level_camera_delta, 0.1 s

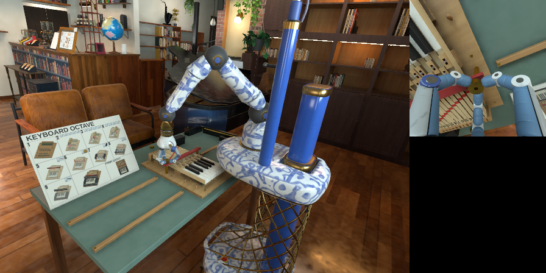R -147 573 1011, 0 100 1, -100 0 3, 20, tips 0 -20 131, 14 7 132, -15 9 132. Base. Camera 650, 3 38 92, 100 -8 0

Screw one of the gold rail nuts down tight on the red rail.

R501499501500560501485t500507496i488495492m511493493 B500500500
